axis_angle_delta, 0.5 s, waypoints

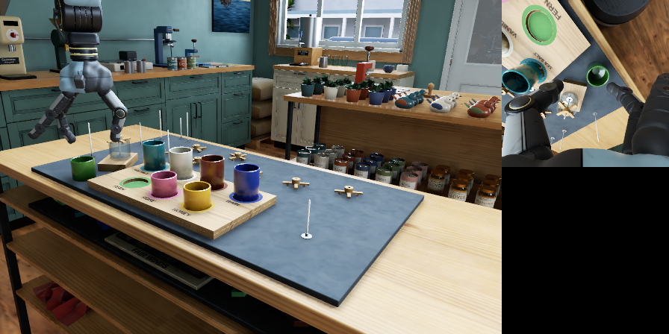R 517 204 127, 0 0 -100, -72 70 0, 79, tips 0 -52 176, 30 123 159, 0 50 178, -30 124 157. Camera -6 -642 365, 77 54 -32, 58 -81 3

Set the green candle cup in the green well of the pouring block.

position: -2.4 2.1 -3.1; rotation: 0.28 0.86 -0.43 0.5; gripper: 8.0; thumb: 0.0 0.0 0.0; index: 0.0 0.2 -0.2; middle: 0.0 0.0 0.0; ring: 0.0 0.1 0.0
